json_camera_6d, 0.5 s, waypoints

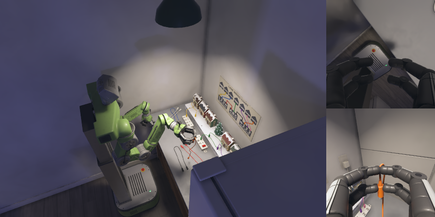R 200 197 1326, 78 47 -41, -63 58 -52, 0, tips 19 -6 131, 18 5 132, -18 10 130, -18 -12 130. L -137 157 1940, 6 70 71, 95 19 -27, 25, tips 18 20 131, 18 -21 131, -18 -21 131, -18 21 130. Base. Camera 1532, -7 -70 -71
{"right": {"position": [0.200, 0.197, 1.326], "rotation": [0.007, -0.662, -0.749, -0.628, 0.580, -0.519], "gripper": 0.000, "thumb": [0.019, -0.006, 0.131], "index": [0.018, 0.005, 0.132], "middle": [-0.018, 0.010, 0.130], "ring": [-0.018, -0.012, 0.130]}, "left": {"position": [-0.137, 0.157, 1.940], "rotation": [0.321, -0.690, 0.648, 0.945, 0.189, -0.266], "gripper": 0.025, "thumb": [0.018, 0.020, 0.131], "index": [0.018, -0.021, 0.131], "middle": [-0.018, -0.021, 0.131], "ring": [-0.018, 0.021, 0.130]}, "base": [0.000, 0.000, 0.000]}

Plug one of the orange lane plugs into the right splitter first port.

{"right": {"position": [0.241, 0.300, 1.410], "rotation": [0.006, -0.664, -0.748, -0.615, 0.587, -0.526], "gripper": 0.000, "thumb": [0.019, 0.014, 0.113], "index": [0.018, -0.025, 0.104], "middle": [-0.018, -0.017, 0.108], "ring": [-0.018, 0.016, 0.108]}, "left": {"position": [-0.138, 0.157, 1.939], "rotation": [0.321, -0.690, 0.648, 0.945, 0.190, -0.266], "gripper": 0.025, "thumb": [0.018, 0.020, 0.131], "index": [0.018, -0.021, 0.131], "middle": [-0.018, -0.021, 0.130], "ring": [-0.018, 0.021, 0.130]}, "base": [0.000, 0.000, 0.000]}
